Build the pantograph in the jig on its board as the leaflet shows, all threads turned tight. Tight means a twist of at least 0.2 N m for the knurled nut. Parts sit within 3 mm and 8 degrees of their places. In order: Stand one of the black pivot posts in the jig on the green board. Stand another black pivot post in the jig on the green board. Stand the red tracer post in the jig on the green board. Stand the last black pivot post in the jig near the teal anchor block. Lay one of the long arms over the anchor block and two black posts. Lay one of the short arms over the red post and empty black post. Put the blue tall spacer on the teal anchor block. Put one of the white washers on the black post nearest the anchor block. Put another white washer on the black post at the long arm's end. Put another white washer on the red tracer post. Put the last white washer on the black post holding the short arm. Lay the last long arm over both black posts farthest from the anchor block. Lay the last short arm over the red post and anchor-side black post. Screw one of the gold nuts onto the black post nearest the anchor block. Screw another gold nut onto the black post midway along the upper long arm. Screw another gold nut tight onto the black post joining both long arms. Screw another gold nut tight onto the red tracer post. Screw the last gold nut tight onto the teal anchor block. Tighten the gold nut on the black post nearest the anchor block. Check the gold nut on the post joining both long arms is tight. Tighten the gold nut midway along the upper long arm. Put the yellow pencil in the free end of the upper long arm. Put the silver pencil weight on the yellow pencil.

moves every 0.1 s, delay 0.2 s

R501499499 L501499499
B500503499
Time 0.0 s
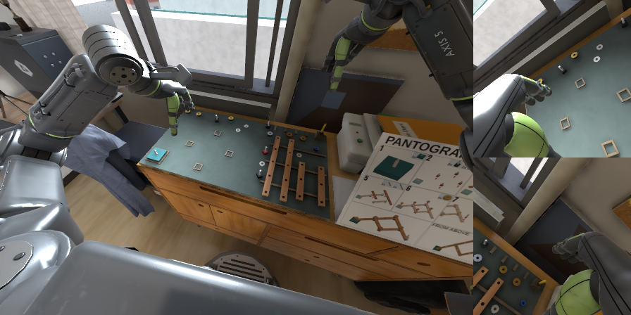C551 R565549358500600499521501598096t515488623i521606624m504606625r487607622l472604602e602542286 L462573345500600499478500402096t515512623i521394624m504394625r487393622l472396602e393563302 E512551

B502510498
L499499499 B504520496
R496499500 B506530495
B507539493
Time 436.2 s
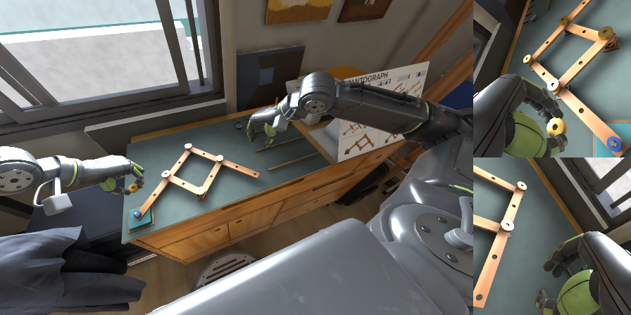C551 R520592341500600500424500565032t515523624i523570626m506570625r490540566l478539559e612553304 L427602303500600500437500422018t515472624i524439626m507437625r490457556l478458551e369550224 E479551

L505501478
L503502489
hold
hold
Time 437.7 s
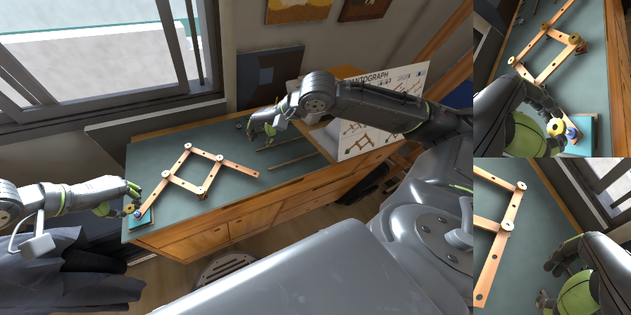C551 R520591341500600500424500565032t515523624i523570626m506570625r490540566l478539559e612553305 L430604290500600500437500422018t515472624i524439626m507437625r490457556l478458551e368550211 E479551

L500508499
L500506499
L500503499
hold
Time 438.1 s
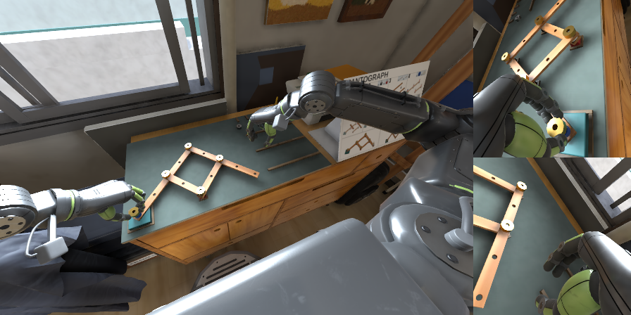C551 R520591341500600500424500565032t515523624i523570626m506570625r490540566l478539559e612553304 L430609290500600500437500422018t515472624i524440625m507438625r490457556l478458551e368551212 E479551

L500500499500501500500
hold
L500500500500500500500
Lm499506498
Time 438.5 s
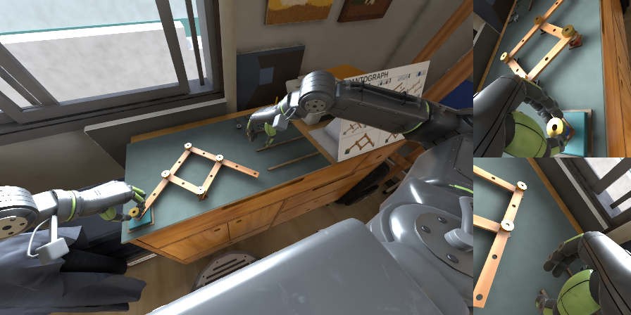C551 R520591341500600500424500565032t515523624i523570626m506570625r490540566l478539559e612553304 L430610290501600500436500423018t515472624i524440625m507438625r490457556l478458551e368552212 E479551

L500500499500505500500t502484495
L500501499500511500500
L500501499500519500500
L500500499500527500500
L500500499500531500500
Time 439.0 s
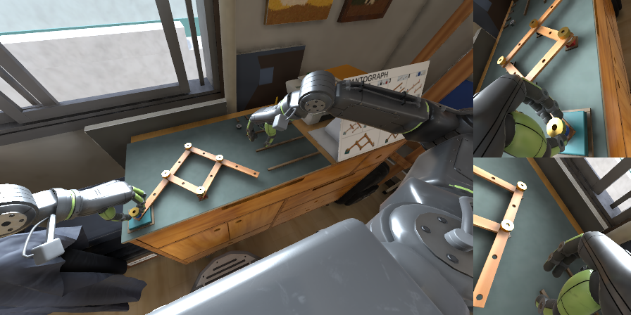C551 R520591341500600500424500565032t515523624i523570626m506570625r490540566l478539559e612553305 L430610290501600500431500428018t515472624i524440625m506438625r490457556l478458551e368552212 E479551

L500500500500531500500
L499500499500531500500e501501523
L499500499501531500500
L500500499501531501500
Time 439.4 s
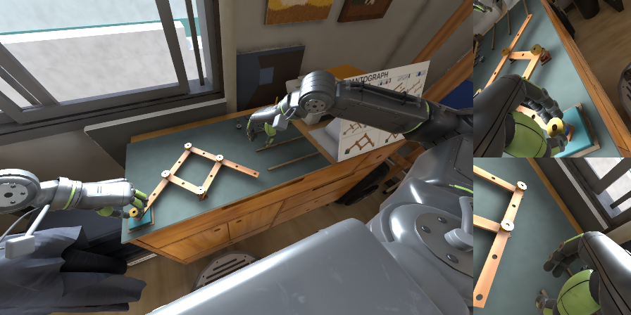C551 R520591341500600500424500565032t515523624i523570626m506570625r490540566l478539559e612553305 L430610289501600500407501463018t516472624i524440625m506438625r490457556l478458551e368553219 E479551

L500500500500532501500
L499500500500531500500e506498531
L499500500500531500500
L499500500500531501500
